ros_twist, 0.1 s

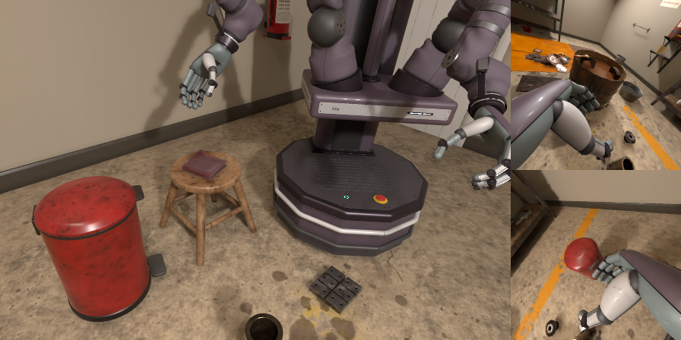R 350 -542 639, 78 -5 -62, -43 -76 -48, 68, tips 15 2 140, 21 84 141, 4 85 141, -12 85 136, -27 85 121. L 582 -1 616, 39 -73 -56, -85 -52 9, 68, tips 15 -2 140, 21 -84 141, 4 -85 141, -12 -85 136, -28 -85 121. Camera 1107 -394 908, -85 1 -53, -2 100 5

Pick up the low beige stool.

right_twist: {linear: {x: -0.038, y: -0.035, z: -0.024}, angular: {x: 0.03, y: -0.01, z: -0.01}}
right_gripper: {position: 0.062}
right_thumb: {thumb_x: 0.000, thumb_y: 0.018, thumb_z: 0.001}
right_index: {index_x: 0.000, index_y: -0.034, index_z: 0.000}
right_middle: {middle_x: 0.000, middle_y: -0.035, middle_z: 0.000}
right_ring: {ring_x: 0.000, ring_y: -0.035, ring_z: 0.000}
right_little: {little_x: 0.000, little_y: -0.040, little_z: 0.000}
left_twist: {linear: {x: -0.047, y: -0.069, z: -0.016}, angular: {x: -0.03, y: 0.07, z: -0.05}}
left_gripper: {position: 0.062}
left_thumb: {thumb_x: 0.000, thumb_y: -0.024, thumb_z: 0.001}
left_index: {index_x: 0.000, index_y: 0.034, index_z: 0.000}
left_middle: {middle_x: 0.000, middle_y: 0.035, middle_z: 0.000}
left_ring: {ring_x: 0.000, ring_y: 0.035, ring_z: 0.000}
left_little: {little_x: -0.001, little_y: 0.032, little_z: -0.001}
